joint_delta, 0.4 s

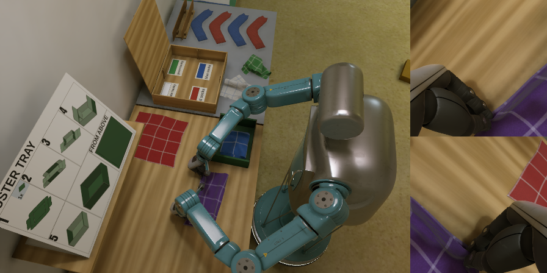R joints 81 -6 -85 61 58 -82 71, 511 82 29, -41 2 -91, 91 -3 -41, 0, tips 15 41 125, 21 49 125, 6 47 126. L joints 66 47 -62 91 60 -81 35, 525 276 29, -41 2 -91, -91 6 41, 0, tips 13 -43 124, 21 -50 125, 5 -47 126. Torso joints 252. Base. Camera 362 618 1256, 13 -50 -85, -97 -25 0

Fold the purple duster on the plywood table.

R499489505462508507474500t503532485i497480490m499489493 L504488499474503499486500t506471486i498519490m500511494 B500500500
